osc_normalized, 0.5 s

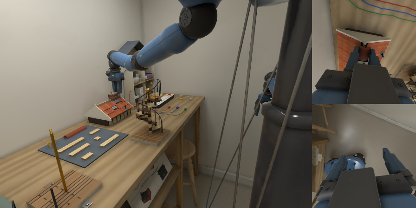R 462 -332 828, 16 -5 -99, -1 -100 5, 94. L 627 581 974, 0 0 -100, -50 -86 0, 29. Base. Camera -497 383 1235, 95 -4 -31, -6 -100 -4

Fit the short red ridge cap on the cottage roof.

[0.000, 0.000, 0.000, 0.000, 0.000, 0.000, -1.00, -0.011, 0.009, -0.065, -0.009, -0.010, 0.000, 0.99, 0.000, 0.000, 0.000]
